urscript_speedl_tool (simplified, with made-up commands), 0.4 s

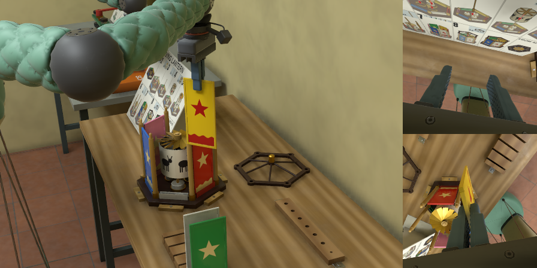R -30 530 1400, 0 100 -1, -45 -1 -89, 4. L -235 648 1923, 0 100 0, 33 0 -95, 50. Base. Camera 920, -2 43 90, 100 4 0

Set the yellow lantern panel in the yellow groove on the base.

right: speedl(in_tool([-0.079, -0.177, -0.071, 0.02, 0.01, 0.69]), a=5)
right: rq_move(255)
left: speedl(in_tool([0.000, 0.000, 0.000, 0.00, 0.00, 0.00]), a=5)
left: rq_move(138)
set_base([0.000, 0.000, 0.000])
